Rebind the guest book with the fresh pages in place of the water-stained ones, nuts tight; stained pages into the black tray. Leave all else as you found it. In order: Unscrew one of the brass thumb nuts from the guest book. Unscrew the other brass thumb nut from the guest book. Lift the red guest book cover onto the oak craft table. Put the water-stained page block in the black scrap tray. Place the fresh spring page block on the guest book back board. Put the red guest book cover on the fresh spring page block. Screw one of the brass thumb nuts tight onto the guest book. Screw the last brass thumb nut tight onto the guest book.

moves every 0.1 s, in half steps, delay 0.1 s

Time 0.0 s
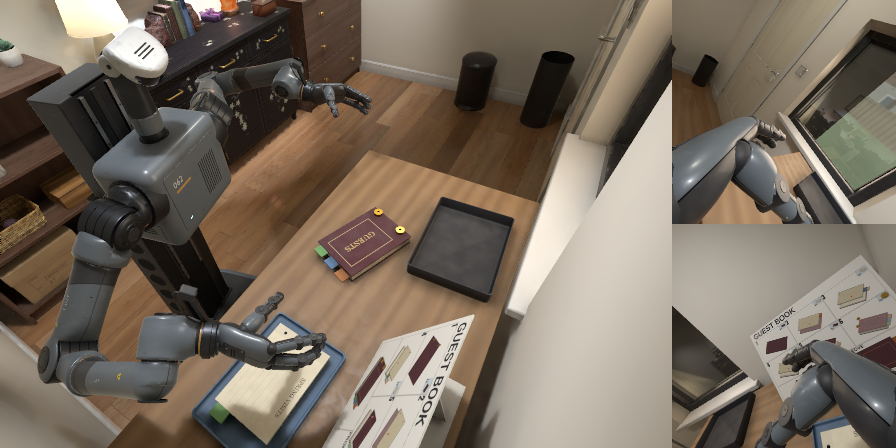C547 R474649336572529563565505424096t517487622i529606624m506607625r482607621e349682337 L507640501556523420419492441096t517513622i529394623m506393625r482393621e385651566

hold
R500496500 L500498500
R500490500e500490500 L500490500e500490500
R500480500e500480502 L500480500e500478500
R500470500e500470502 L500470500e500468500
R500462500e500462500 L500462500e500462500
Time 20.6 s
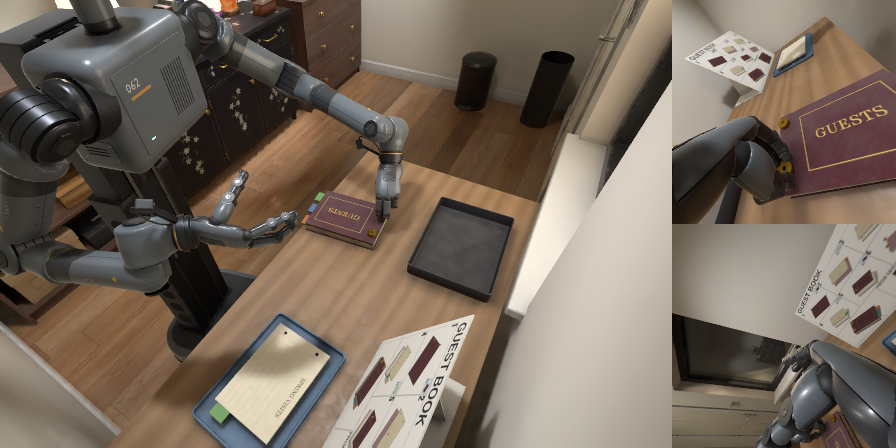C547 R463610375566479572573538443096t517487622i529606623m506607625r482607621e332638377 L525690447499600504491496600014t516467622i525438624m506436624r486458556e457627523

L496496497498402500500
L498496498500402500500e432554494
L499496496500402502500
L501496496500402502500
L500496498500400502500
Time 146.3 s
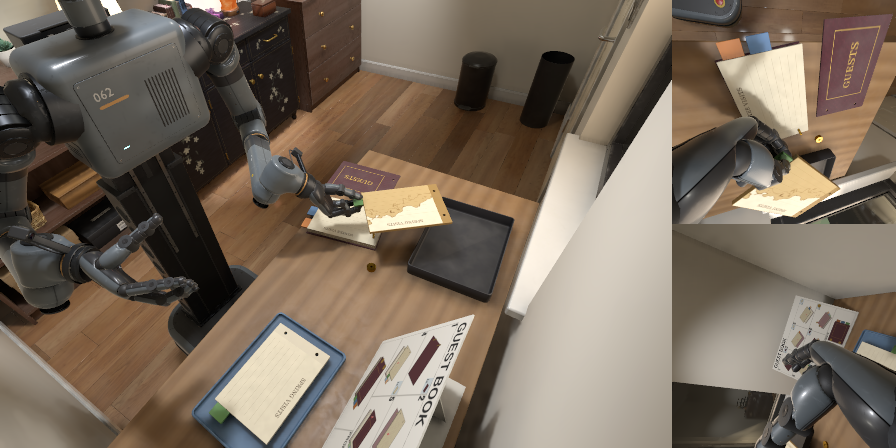C547 R426610346589480540545538419096t517487622i529606623m506607625r482607621e307636401 L507667435600502507501400502000t518448619i525434624m506434623r486458556e428647507

R502500502 L504498539500490498500 B500500479
R502500502 L502498539500490498500 B500500480
R502500502 L502500539500492498500 B500500481
R504498503 L503500537500492500500 B500500482
R504498501500498500500 L503500535500492500500 B500500484
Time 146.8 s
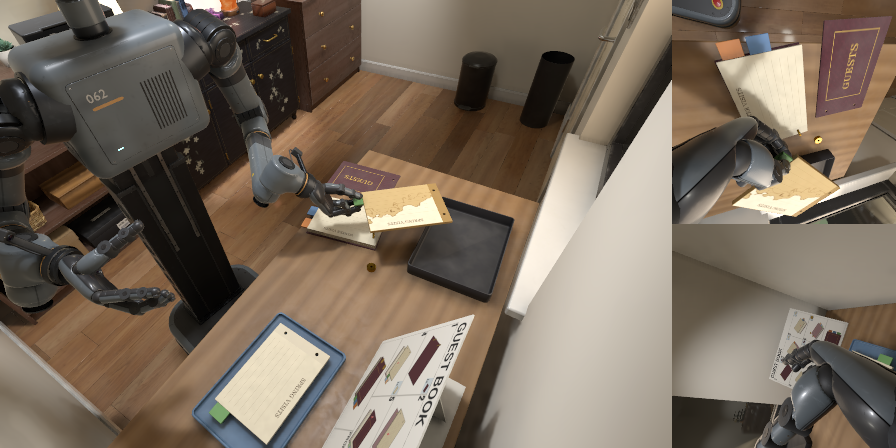C547 R419610342592480533538538416096t517487622i529606623m506607625r482607621e304637406 L507667436600502508501400501000t518448619i525434624m506434623r486458556e429645508

R504500501 L504498531500492498500 B500500485
R504500501 L502500529500494498500 B500500487
R506500503 L502500527498494498500 B500500488
R506500503500498500500 L502500525498494500500 B500500489
R504500503 L503498523500494500500 B500500491
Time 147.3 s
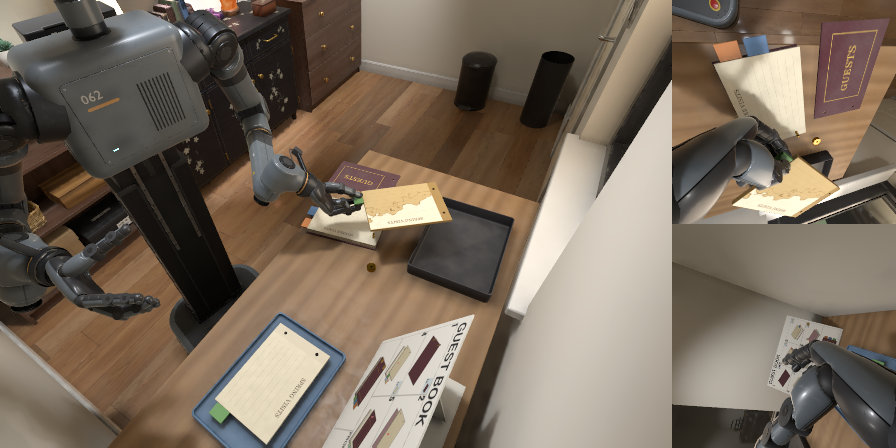C547 R414610340594480529534538414096t517487622i529606623m506607625r482607621e302637408 L507667437600502509501400502000t518448620i525434624m506434623r486458556e430643510

R504500501 L501498518e487496506 B500500493
R506500501500498500500 L500500516500496498500 B500500495
R506500503 L500500514t508471481 B500500496
R506500503 L500500512500498498500
R506500503500498500500 L501498508500498498500
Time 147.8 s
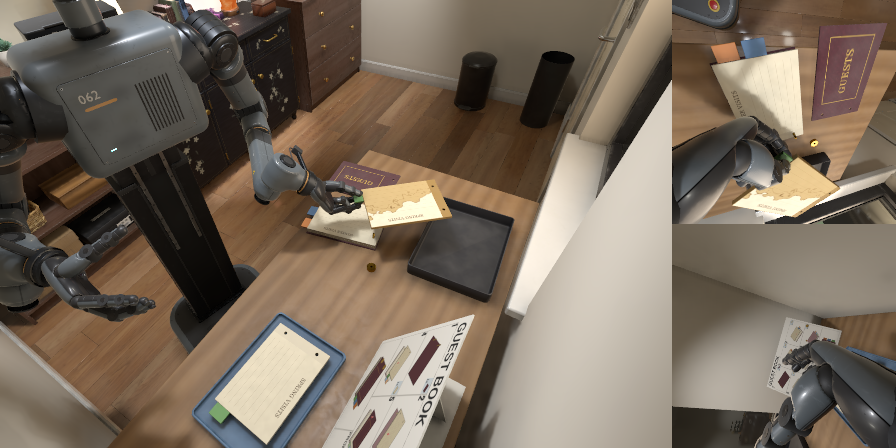C547 R413610340594480528534538414096t517487622i529606623m506607625r482607621e301637409 L507667439599502510502400501000t518448620i525434624m506434623r486458556e429642510

R506500503 L501498506
R504500501 L499500504498498500500
hold
hold
L500498500
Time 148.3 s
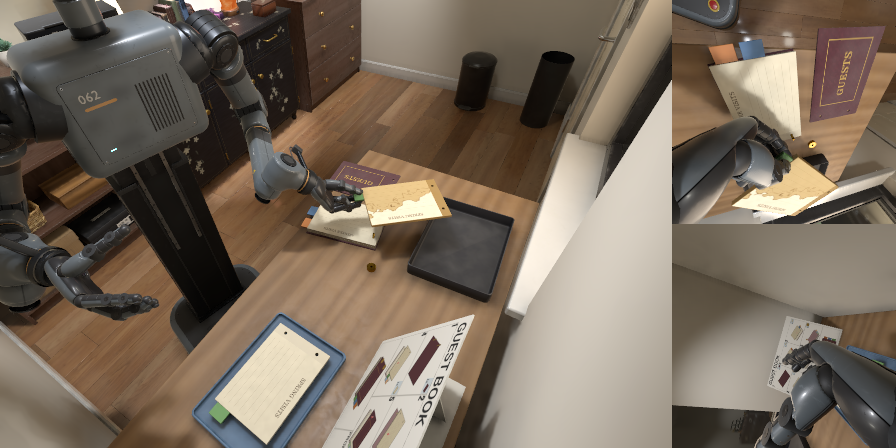C547 R414610340594480529534538414096t517487622i529606623m506607625r482607621e301638408 L508667440599502511502400502000t518448620i525434624m506434623r486458556e429641511

hold
hold
L524500473495488507500
L548502446491476517500
L563504428491470519500
L565504425491470519500
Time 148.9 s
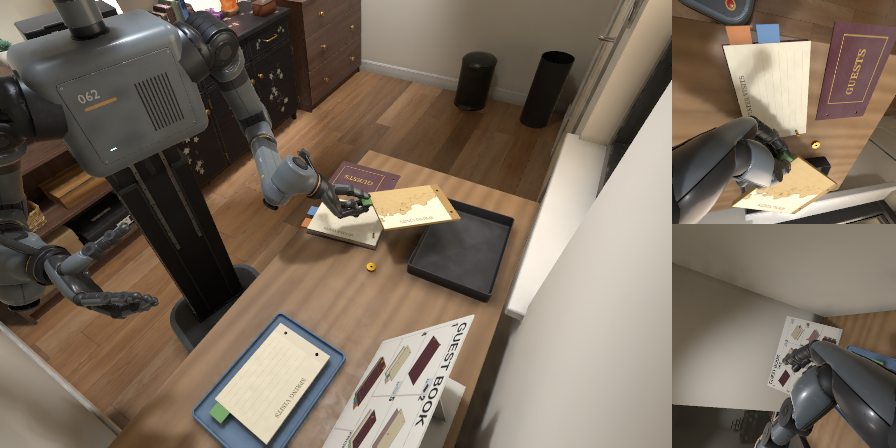C547 R414610341594480529535538414096t517487622i529606623m506607625r482607621e301638408 L514667434597510523509401506000t518448620i525434624m506434623r486458556e433646501

L570504423493468517500
L574506422496466516500
L576510422497466510500e589472375
L576510424499466506500e587454385
L576508436502464502500t508469479e575444386
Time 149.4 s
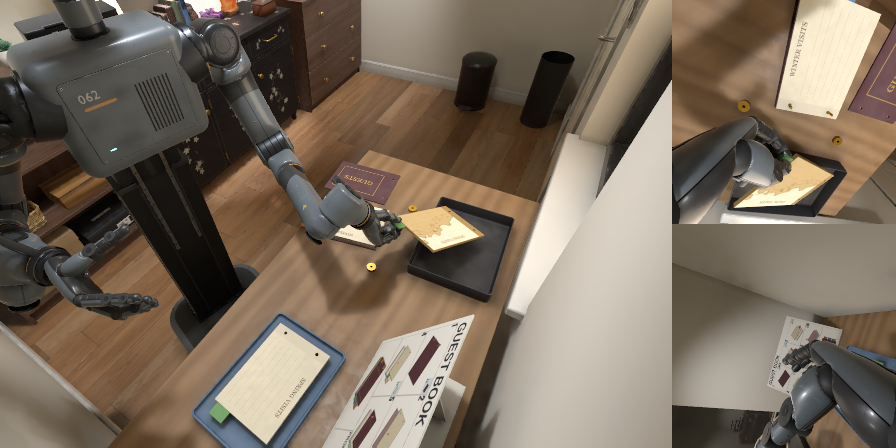C547 R414610340594480529534538414096t517487622i529606623m506607625r482607621e301638408 L533670414583523551518403515000t518449620i525434624m506434623r486458556e451647465

L569508443502464498500
L561506456503468496500
L554504465501472494500
L537502479501480494500
L517500492501490496500
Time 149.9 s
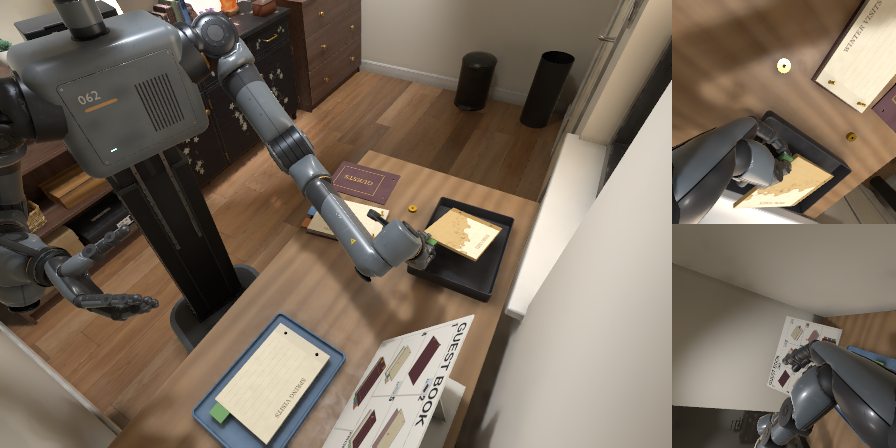C547 R414610340594480528534538414096t517487622i529606623m506607625r482607621e301638408 L549672403563520575511402517000t519449620i525434624m506434623r486458556e468628435

hold
hold
hold
hold
L506508511499506504500
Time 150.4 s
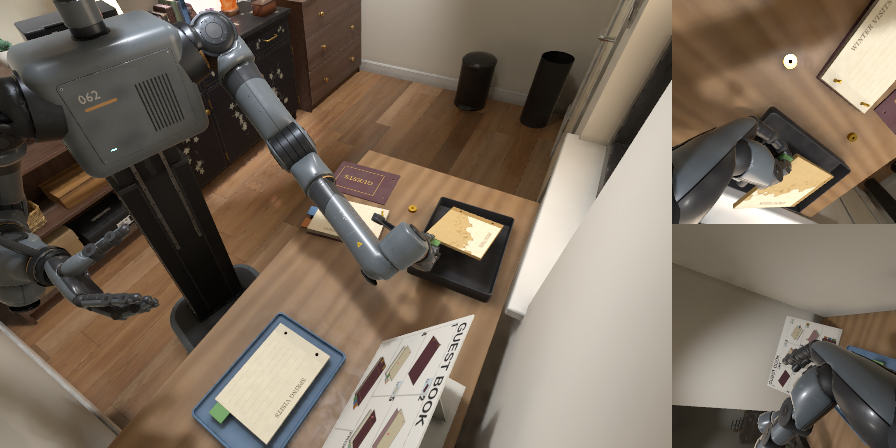C547 R414610340594480529535538414096t517487622i529606623m506607625r482607621e301638408 L550672403561520577510402517000t519449620i525434624m506434623r486458556e469624431

L513514522499510508500
L512518526497506508500
L511518520495502505500
L506516511496500501500
L503512505498500500500t505476485i499516495m500512495
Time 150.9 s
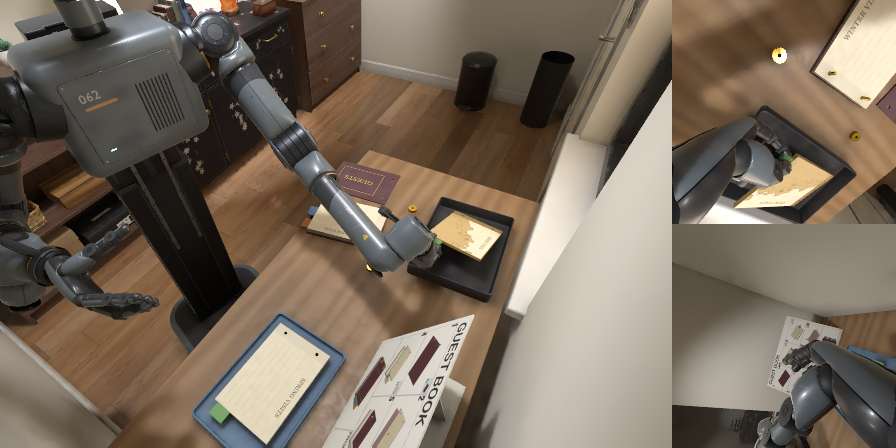C547 R414610341594480529535538414096t517487622i529606623m506607625r482607621e301638408 L553676407563526573517403519000t519449620i525434624m506434623r486458556e470627435

L500508502t502491496i500506499m500504499
L500502500500500500500t500501500i500499500m500499500
Lt500502500i500499500m500499500
Lt500502500i500498500m500499500
Lt500502500i500498500m500498500
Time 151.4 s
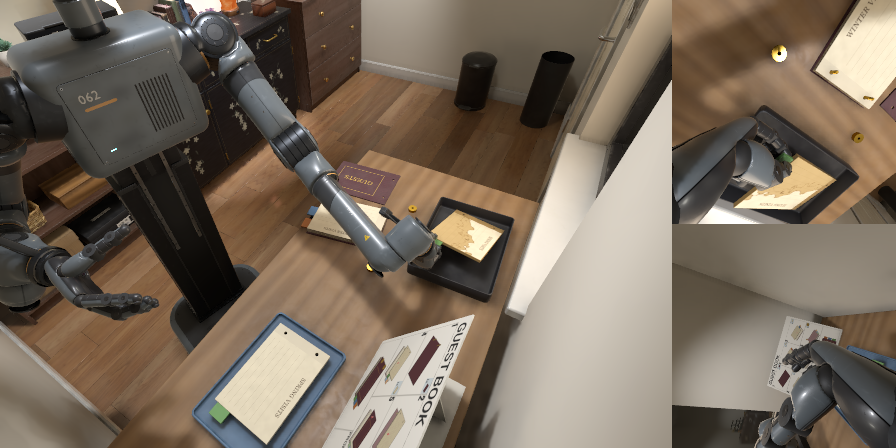C547 R414610340594480529535538414096t517487622i529606623m506607625r482607621e301638408 L553677408563526573517403520004t518452621i525431624m506432623r486458556e470627436

Lt500508501i501494500m500494500r500501502
Lt499517502i501494500m500492500r500501505
Lt499519502m500492501r500501505
Lt499515502i500497500m500494501r500501505
Lm500499501r500501505
Lm500503500r500501505
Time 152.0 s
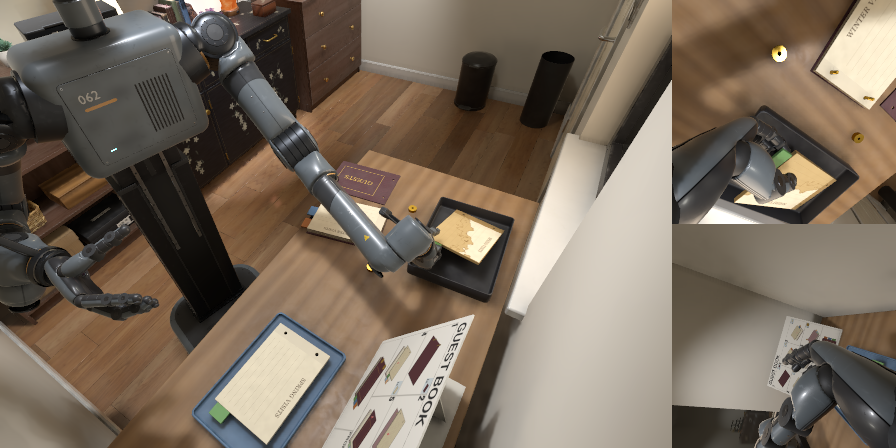C547 R414610340594480529535538414096t517487622i529606623m506607625r482607621e301638408 L553678407563526573517403520031t517470623i526424624m506422624r487459562e470627436

Lt500502500m500505500
Li500501501m500505500
Lm500505500
Li500502500
Li500503500m500503500
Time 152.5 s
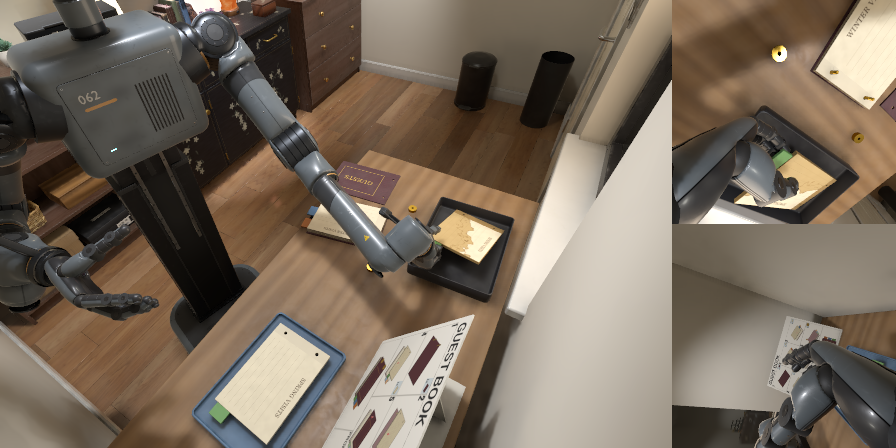C547 R414610340594480529535538414096t517487622i529606623m506607625r482607621e301638408 L553678407563526573517403520033t517474623i526423625m506426625r487460566e470627436

Li500504500
Li500505500
L498502500497498504500t500508500i500496500m500493500
L498508498489494508500t500514500i501489499m500485499
L500510498482494514500t500518500i502482499m500479499
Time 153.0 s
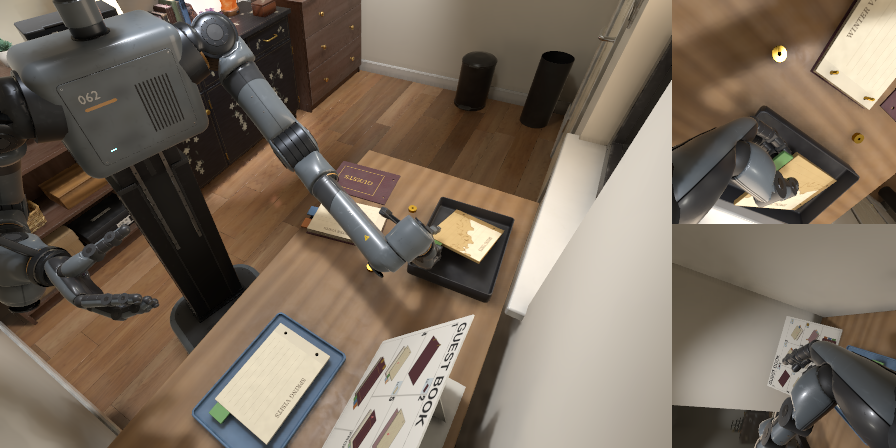C547 R414610340594480529535538414096t517487622i529606623m506607625r482607621e301638408 L553678407563527573518404520031t517475623i526427625m506427625r487460566e470626436

L502506500479496517500t500519500i502478499m500481500
L502502502479498517500t500519500i502479498m500482500
L501500504479500517500t500519499i502479497m500483500
L503500505477500517500t500516498i502484496m500485499
L503502505477500517500m500490499
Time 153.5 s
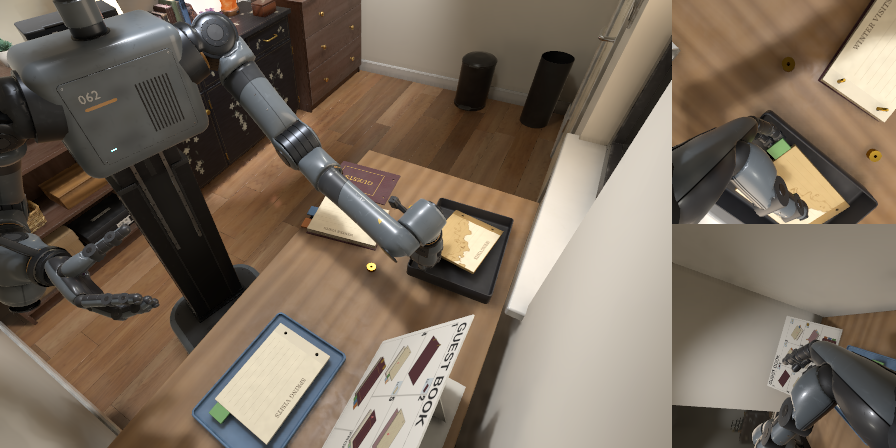C547 R414610340594480529535538414096t517487622i529606623m506607625r482607621e301638408 L553680408555549568530413538090t517504624i529395623m506398625r487460566e472627438

L503502505479500517500i500498499
L503504505479500517500i499505503
L505504505480500515500i499507503m500501500
L503504505484500512500m500502500
L503502505488500510500i500503501m500503500
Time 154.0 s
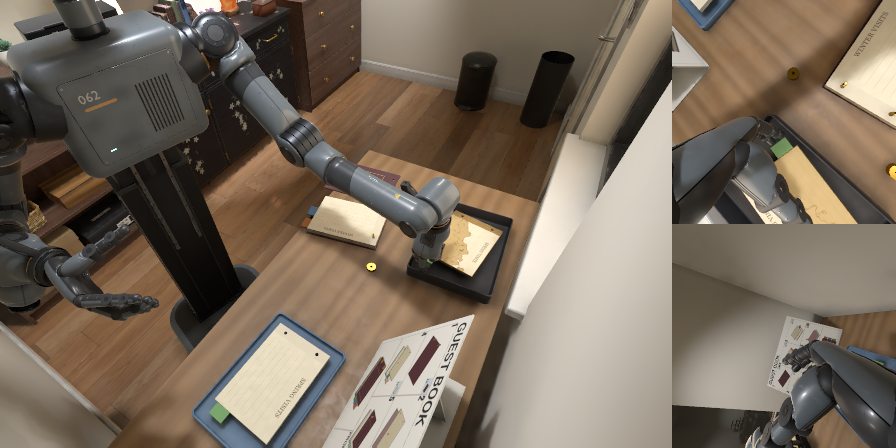C547 R414610340594480529535538414096t517487622i529606623m506607625r482607621e301638408 L554682408545569556543428554096t517513622i529391622m506388624r487460566e473627440

L503502505489500508500m500504501
L503504505489500508500
L503504505488500510500
L503504505486500510500
L503506505487500508500
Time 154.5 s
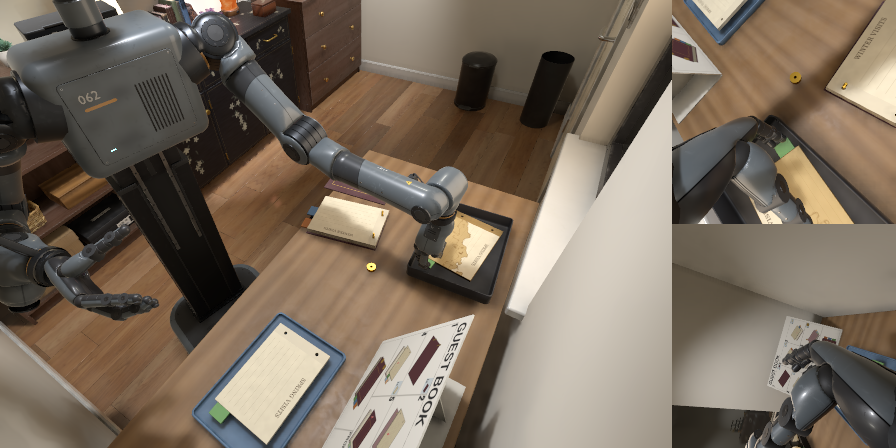C547 R414610340594480529535538414096t517487622i529606623m506607625r482607621e301638408 L554684409539579548549438561096t517513622i529397624m506393625r487460566e475626442

L503506505489500508500
hold
L502502500495500503500
L500502500495500503500
L502500502
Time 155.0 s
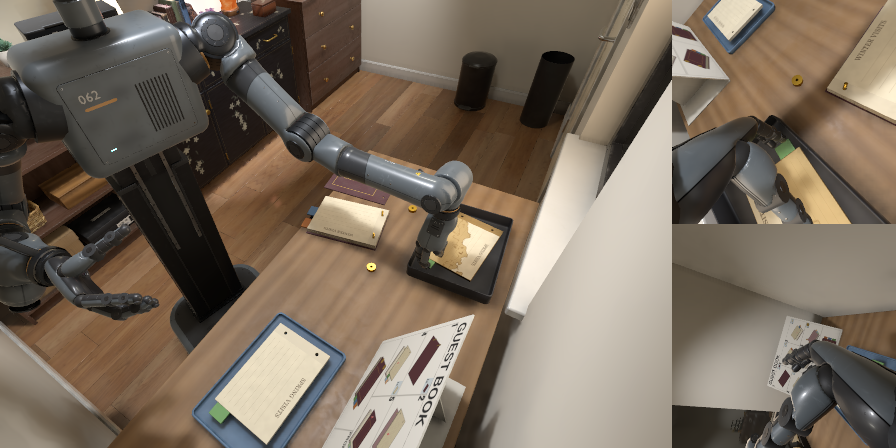C547 R414610340594480529535538414096t517487622i529606623m506607625r482607621e301638408 L555685409534585541553447566096t517513622i529397624m506393625r487460566e477625443

L500500502497500504500
L500496500
L500484500498500502500
L500470500
L496460499
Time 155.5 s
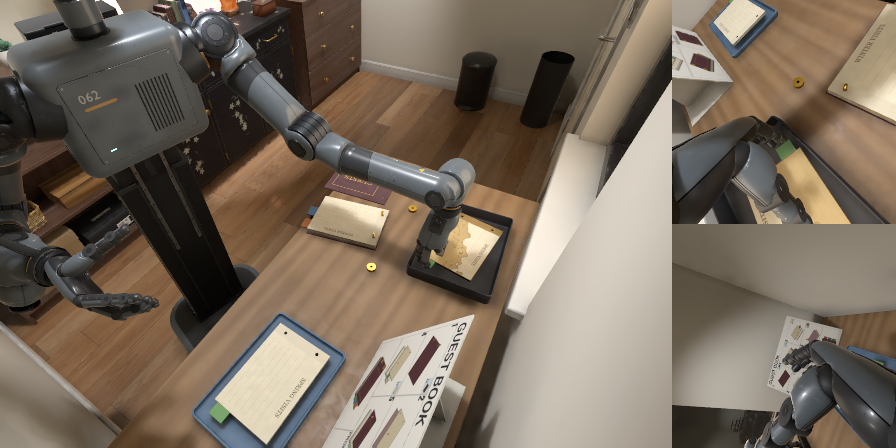C547 R414610340594480529535538414096t517487622i529606623m506607625r482607621e301638408 L555684409531587539554450568096t517513622i529397624m506393625r487460566e478624443

L495452495
L495446493
L497450493
L498470498
hold
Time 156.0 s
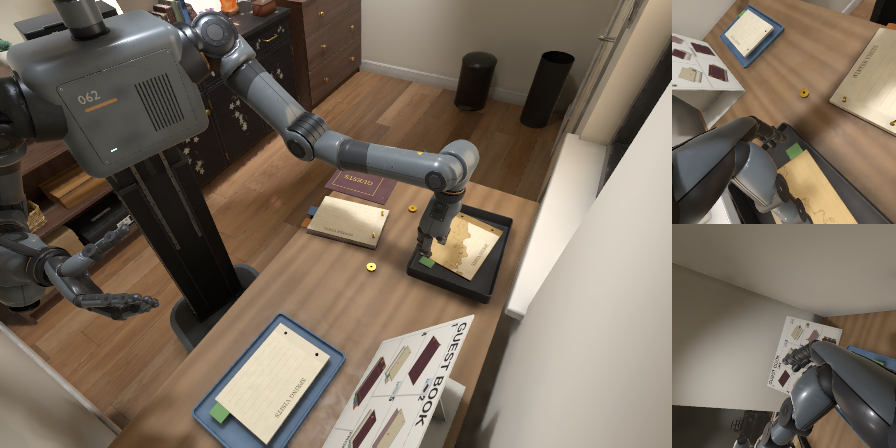C547 R414610340594480529535538414096t517487622i529606623m506607625r482607621e301638408 L554671408532587538554450568096t517513622i529397624m506393625r487460566e477624443

hold
hold
Li500496499
Lt500505498i501491496m500497498r500500504
Lt500513493i502483491m500489493r500494523
Lt500520488i502480486m500485490r497461546
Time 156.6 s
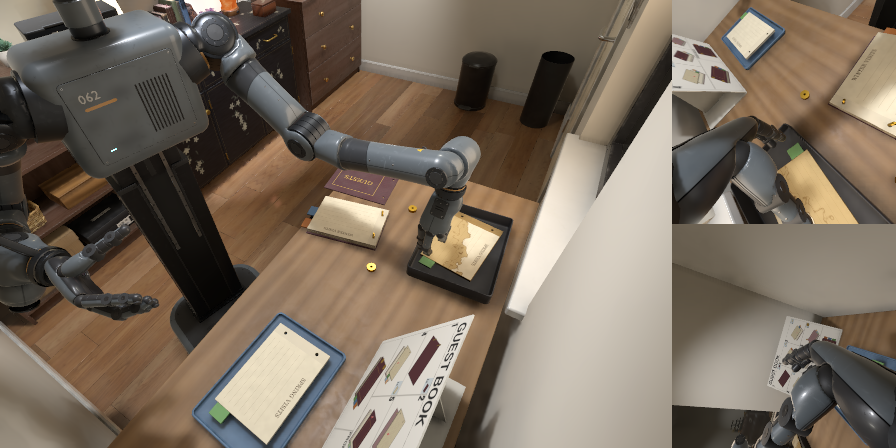C547 R414610340594480529535538414096t517487622i529606623m506607625r482607621e301638408 L554670408531587539554450568096t517514621i529394623m506392625r487460567e478624442

Lt500519487i502481486m500480486r494424539
Lt500512490m500485488r493421517
hold
Li500499498r498479492
Li500500499r499489494
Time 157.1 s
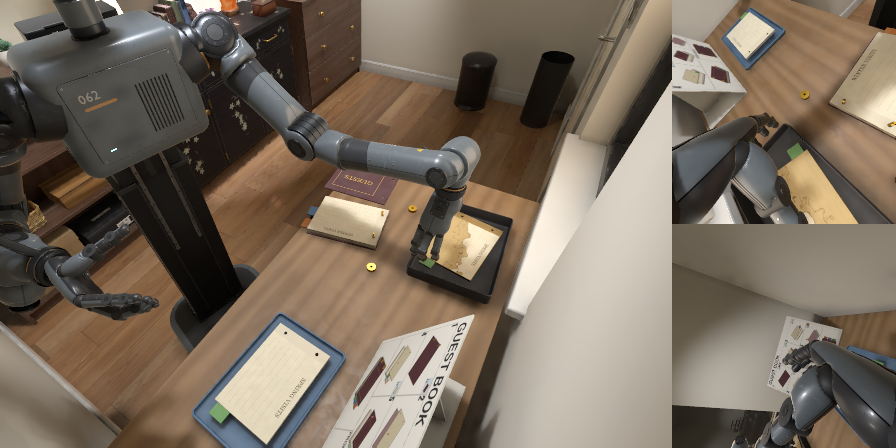C547 R414610340594480529535538414096t517487622i529606623m506607625r482607621e301638408 L554670408531587539554450568096t517536607i532370607m506370608r480378609e478624442

L485496490505496493500t501500500i500503501m500501501r500497499
L453486463518482476500t500494504i500506504m500502501r500499500
L422474440528472460500t500499501i500500501m500501501r500500501e442548498
L407468428531468454500t500496503i500501501m500501501r500500501e457536506
L407470428531468454500t499485509i500508504m500506503e478516499
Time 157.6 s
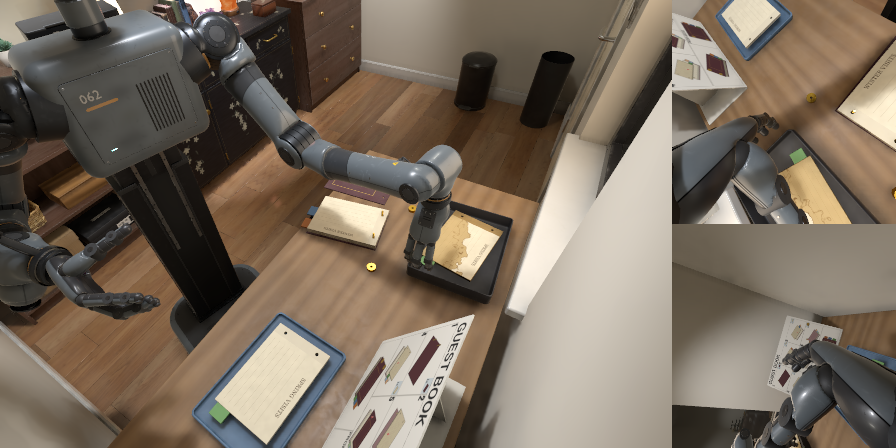C547 R414610341594480529535538414096t517487622i529606623m506607625r482607621e301638408 L546667402540576552537435566096t517533609i531374609m506371608r480373607e470630442

L413476433531468454500t500499500i500501501m500502503e483500475
L414480437531468456500t500503498m500501502
L412480437531468456500
L410480438525468451500
L409480442508472445500
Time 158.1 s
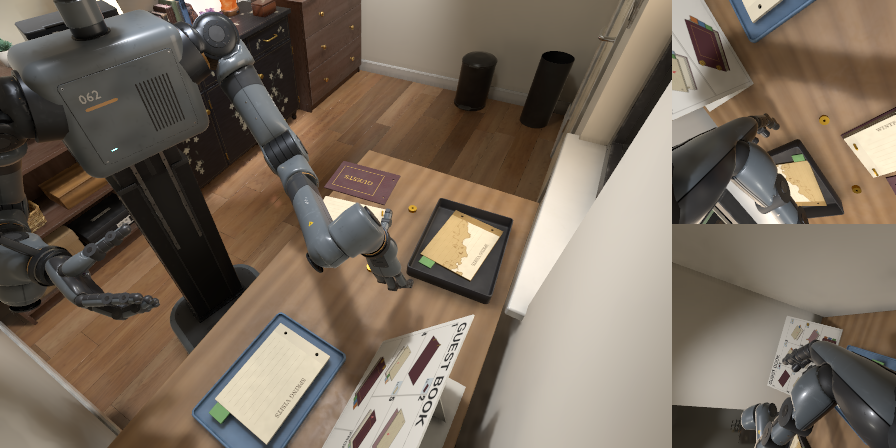C547 R414610340594480529534538414096t517487622i529606623m506607625r482607621e301638408 L520658383544532584480413544096t517533609i531374610m506373611r480373607e461629430

L409486446495476439500
L408496452489476436500e439496461
L410504455480476443500e431494460
L412512453461482460500e446502482
L416520451445490474500e469514504
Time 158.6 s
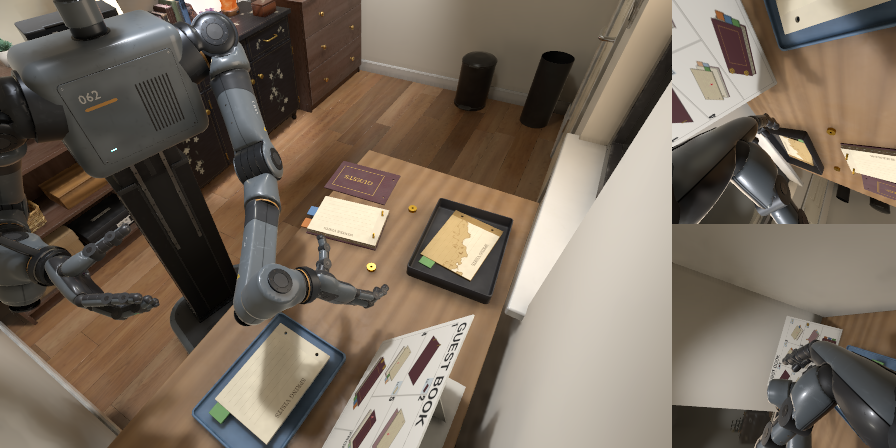C547 R414610341594480529534538414096t517487622i529606623m506607625r482607621e301638408 L497655371537517591431439539096t517534609i531374610m506373611r480373607e448628421

L422530452436494483500e483522518
L426538451432494492500e493520519
L433544446433492504500e502514516
L440548441433490517500e508510515
L444550437434490525500e514510518
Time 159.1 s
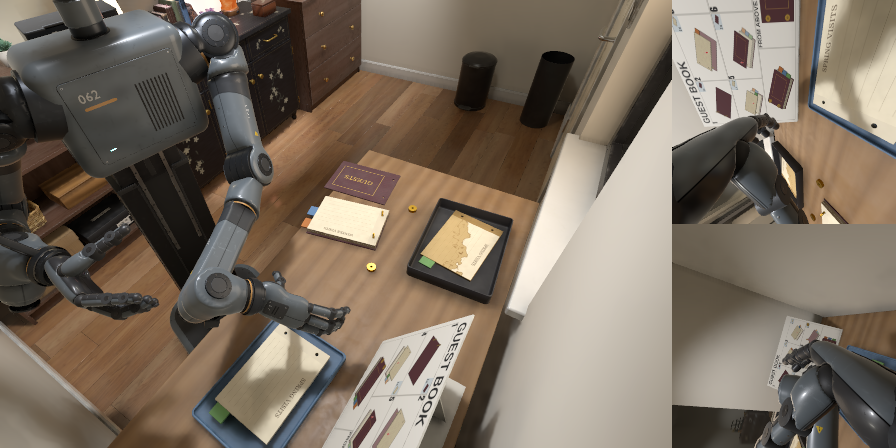C547 R414610341594480529535538414096t517487622i529606623m506607625r482607621e301638408 L477666357536559572421478558096t517534609i531374610m506373611r480373607e443632424

L449552436435490529500e519512521
L451554436435490531500e525514526
L453556437433490533500e522516531
L452558439433490533500e505522537
L461548448444492526500
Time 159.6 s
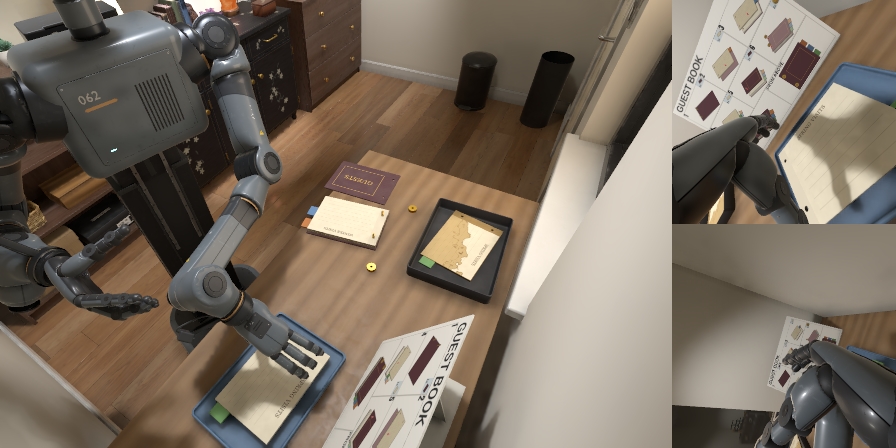C547 R414610340594480529535538414096t517487622i529606623m506607625r482607621e301638408 L462681338513596526419495559096t517534609i531374610m506373611r480373607e448635430

L478526471468496514500
L495508491
L502502498498500502500
hold
hold
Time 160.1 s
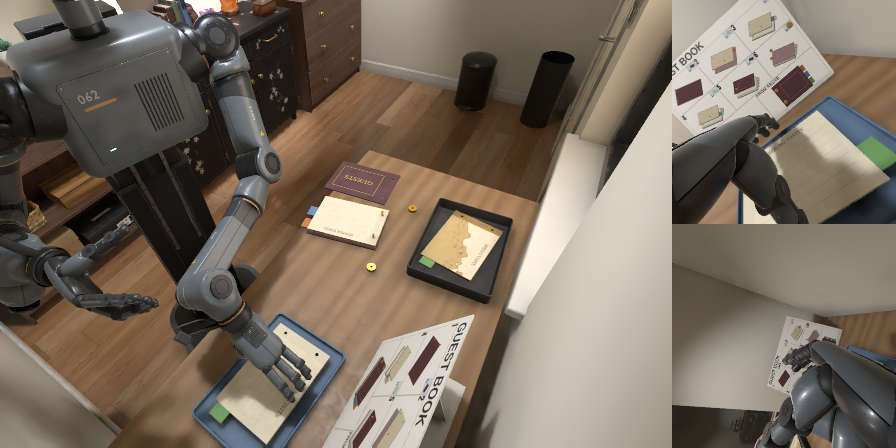C547 R414610340594480529535538414096t517487622i529606623m506607625r482607621e301638408 L456688330501600501418500557096t517534609i531374610m506373611r480373607e446638434

L506514499
L508530497
L507534497
L507530497498500502500e508496497
L504522499e516494498
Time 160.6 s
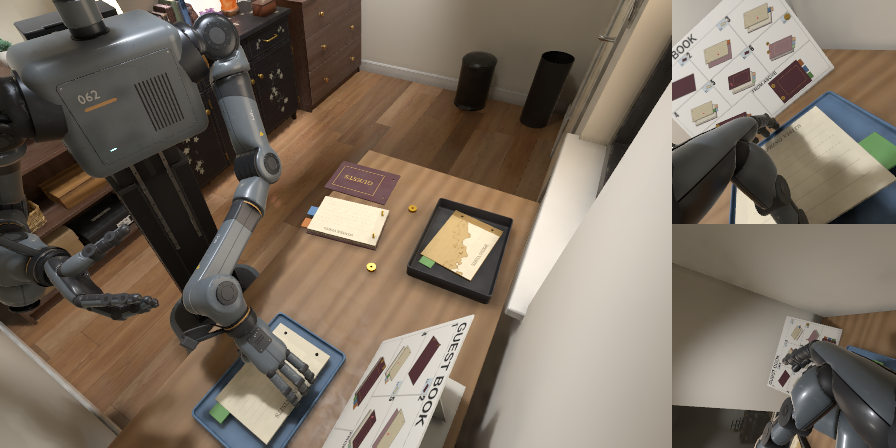C547 R414610340594480529534538414096t517487622i529606623m506607625r482607621e301638408 L457693329500600501418500557096t517534609i531374610m506373611r480373607e446638433

L502514500500502500500e514496498
L500506500500508500500e514500504
L500504502500516500500e514502512
L498500502500528500500
L498500502500536500500
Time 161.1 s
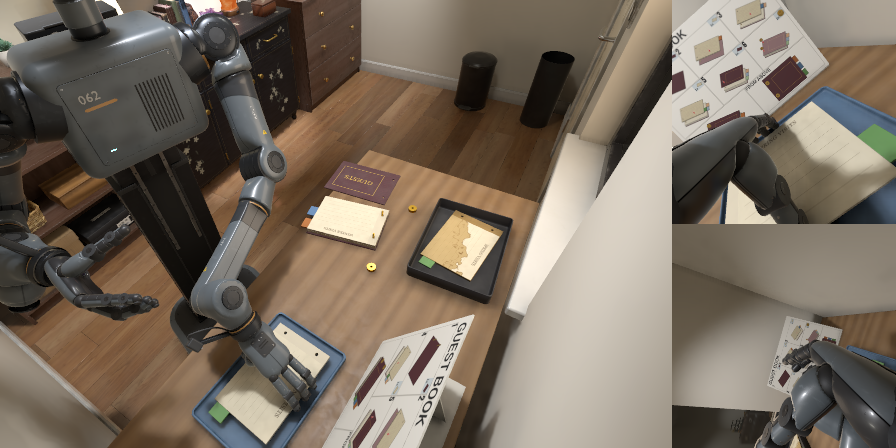C547 R414610340594480529535538414096t517487622i529606623m506607625r482607621e301638408 L458697329500600500421500562096t517534609i531373609m506372611r480373607e450637434

L500500502498538500500t500499500i500501501
L499500504498538500500
L499500504500538500500i500502501
L500500502500538500500
L500500500498540500500
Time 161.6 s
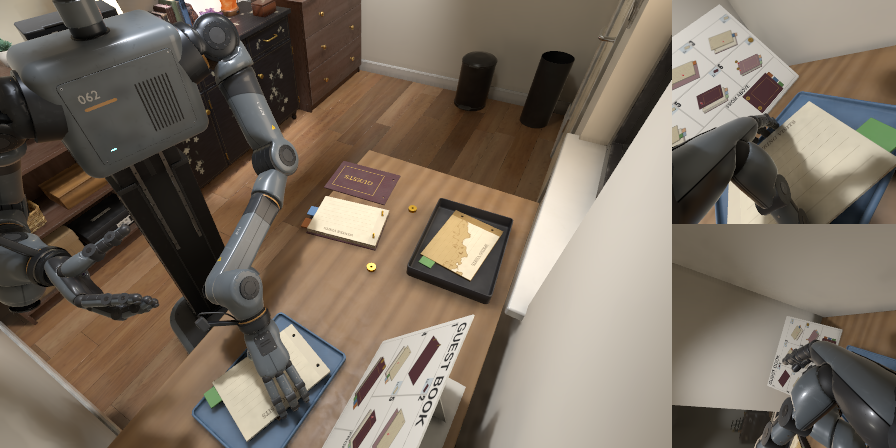C547 R414610340594480529535538414096t517487622i529606623m506607625r482607621e301638408 L458697330500600500450500587096t517534608i531373610m506372611r480373607e458637440

L500500502498540500500t500499501
L502500502498538500500
L502500502500538500500
L502500502500538500500t499498501
L500502502498538500500
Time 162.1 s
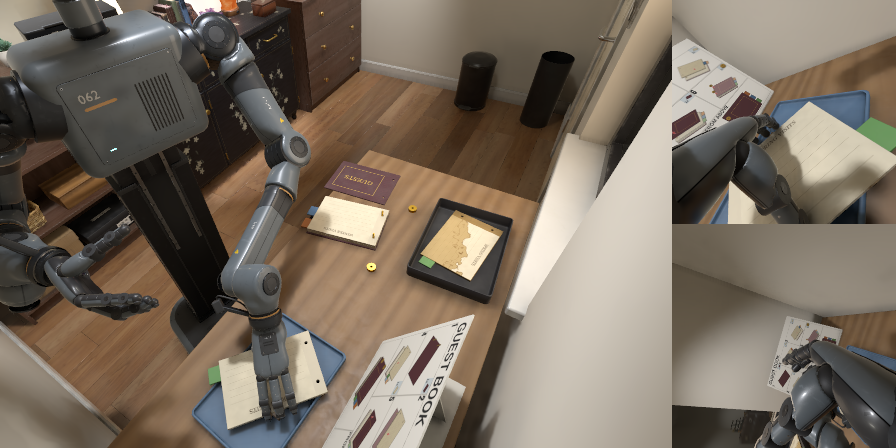C547 R414610340594480529535538414096t517487622i529606623m506607625r482607621e301638408 L458697330500600500481500598096t518534608i531374610m506372611r480373607e465634442

L500500502498538500500
L499500504500538500500
L502502502500538500500
L502502502500538500500i500502501
L502502502500538500500
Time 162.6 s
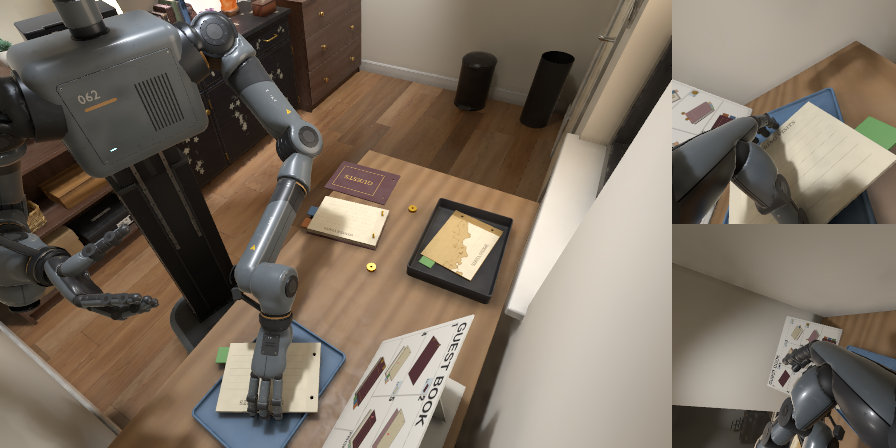C547 R414610340594480529535538414096t517487622i529606623m506607625r482607621e301638408 L458697330501600500516500599096t517533609i531374609m506372611r480373607e473627440

L502504502500538500500
L502502502500532502500
L502502500500522502500
L502498500500512500500t499499501
L500490500
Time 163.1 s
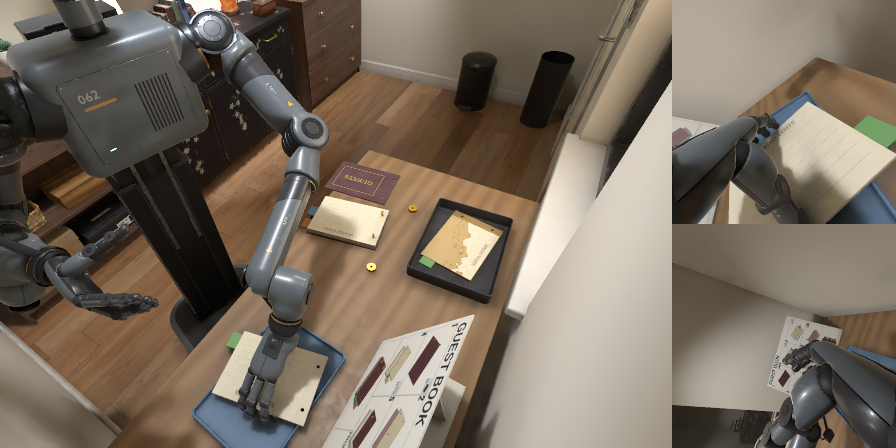C547 R414610340594480529535538414096t517487622i529606623m506607625r482607621e301638408 L458696331500600500545500590096t517533609i531374609m506372611r480373607e477620435

L500472502
L500458502i500500501
L500470500t500501499i500499500
L500488500i500499499
Li500499499
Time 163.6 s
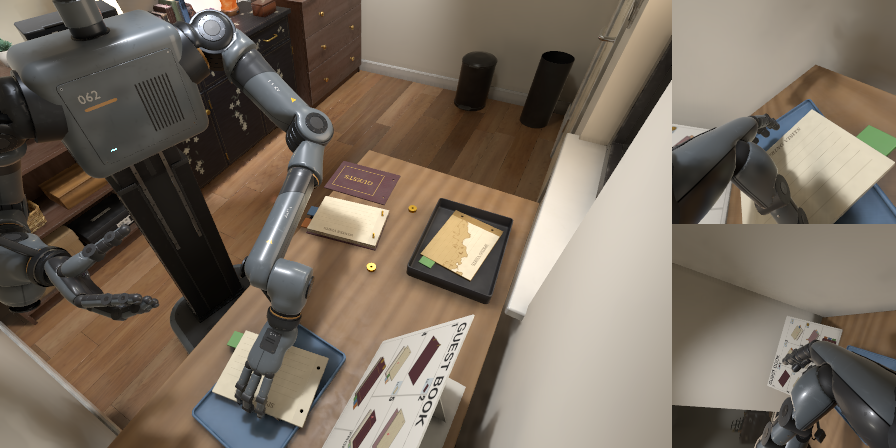C547 R414610340594480529535538414096t517487622i529606623m506607625r482607621e301638408 L458690331500600500546500589096t516532610i531375611m506372611r480373607e479618436

hold
hold
Lt501499502i500502503m500501501r500502501
Lt500493506i499509508m500506505r502524508
Lt500486510i498514511m500513510r506564500
Lt500483510i498516510m500518511r507579474
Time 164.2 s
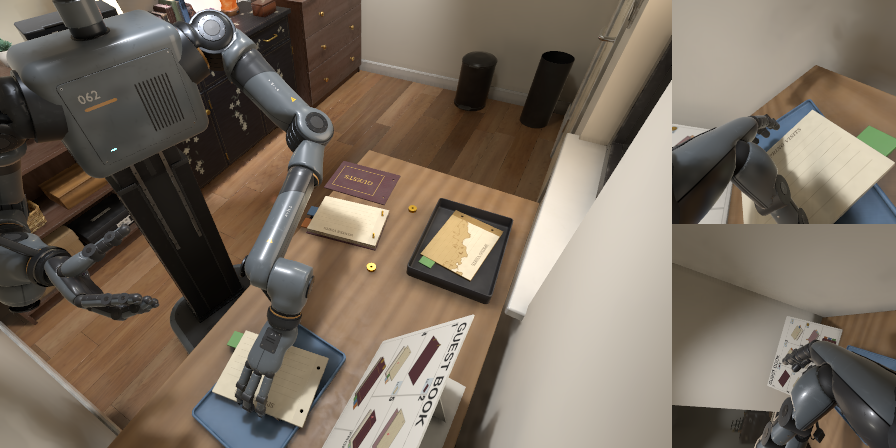C547 R414610340594480529535538414096t517487622i529606623m506607625r482607621e301638408 L458690331500600500546500589096t517531611i531376612m506374612r480378610e479618436

Lt500487507i499513507m500515509r505561456
Lt500491504
Lt500496502
Lr500501493
Lr500501495
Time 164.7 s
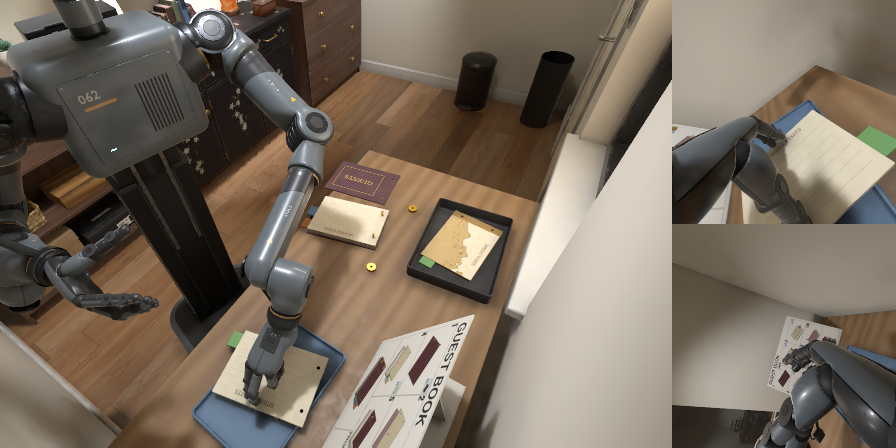C547 R414610340594480529535538414096t517487622i529606623m506607625r482607621e301638408 L458690331500600500546500589096t517513622i529393623m506392624r487459572e479618436

hold
L500494500t500497501i500503501m500503500
L497466504500502500500t500492502i499508502m500509500r500500499
L492434511500508498500t500489501i499511501m500512500
L480424527500530488500t500490501i499512500m500512500
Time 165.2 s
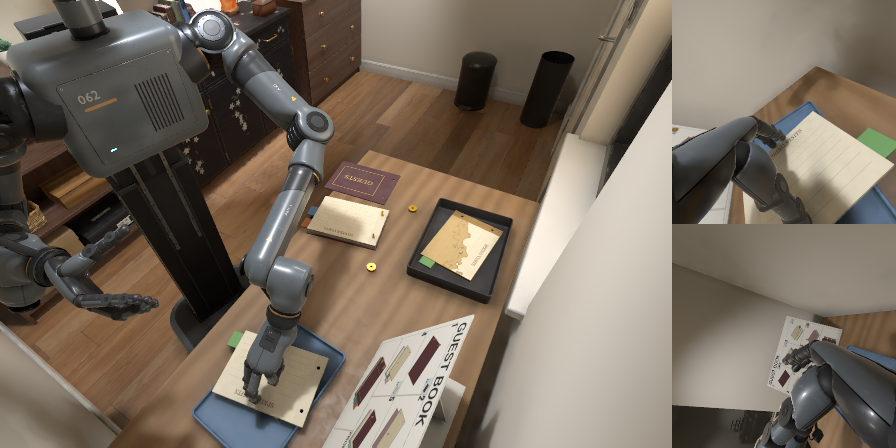C547 R414610340594480529535538414096t517487622i529606623m506607625r482607621e301638408 L458687331500600500547500588096t517510623i529397624m506396625r487460567e480617437

L467432544501554478500t500489500i499510500m500512500
L456448552502564470500t500488500i499511500m500512500
L450462553505564468500t500488500i499512500m500512500
L448480553507562465500t500488500i499511500m500512500
L446494549509562463500t500489500i499511500m500512500
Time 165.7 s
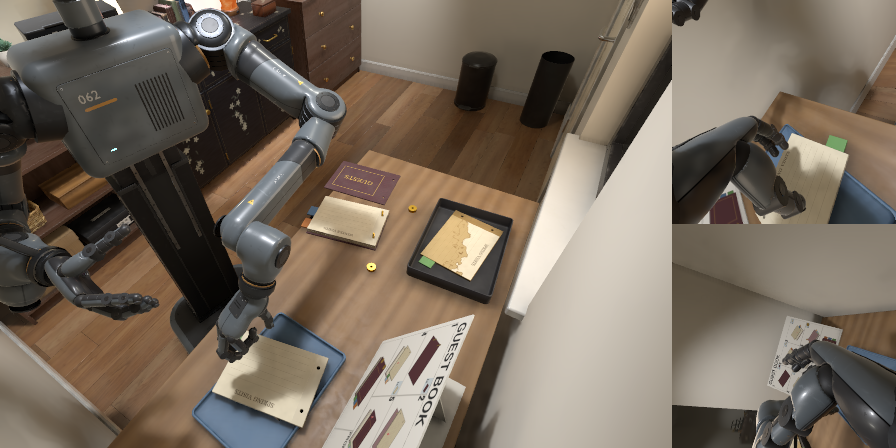C547 R414610340594480529535538414096t517487622i529606623m506607625r482607621e301638408 L450671341520598497579486560060t517492624i527415625m506415625r487460567e488607439

L443510544510562461500t500490500i500505500m500505500
L444522540512560459500t500498500i500505500m500504500
L444536534514556458500t500498500m500502500
L445546528516554458500t500498499i500503499m500503499
L446554524518554456500t501484497i499509499m500509498r500500498
